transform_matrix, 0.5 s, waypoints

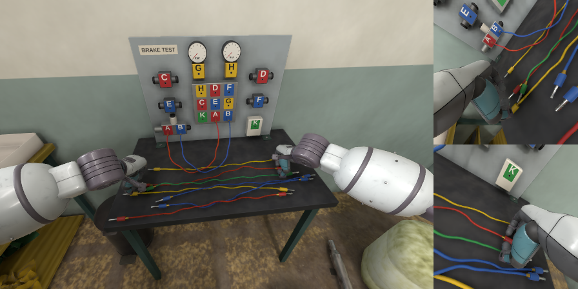R 774 -300 0, 5 0 -100, 99 -13 5, 9, tips 24 38 133, 26 80 135, 8 55 93. L 698 284 35, 10 27 -96, -99 15 -6, 10, tips 24 -36 133, 26 -80 135, 8 -54 93. Base. Head -3 38. Camera 255 -4 556, 79 -3 -62, -4 -100 0
right matrix: 0.126 0.991 0.046 0.774 0.992 -0.126 -0.002 -0.300 0.004 0.046 -0.999 0.000; gripper: 0.009; thumb: 0.024 0.038 0.133; index: 0.026 0.080 0.135; middle: 0.008 0.055 0.093
left matrix: -0.133 -0.986 0.099 0.698 -0.951 0.155 0.266 0.284 -0.278 -0.059 -0.959 0.035; gripper: 0.010; thumb: 0.024 -0.036 0.133; index: 0.026 -0.080 0.135; middle: 0.008 -0.054 0.093
base: 0.000 0.000 0.000
head: -0.044 0.665

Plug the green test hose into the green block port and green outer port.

right matrix: 0.126 0.991 0.047 0.774 0.992 -0.126 -0.003 -0.299 0.003 0.047 -0.999 -0.003; gripper: 0.003; thumb: 0.024 0.041 0.133; index: 0.026 0.075 0.135
left matrix: -0.131 -0.986 0.100 0.698 -0.951 0.153 0.267 0.284 -0.279 -0.060 -0.958 0.035; middle: 0.009 -0.054 0.093
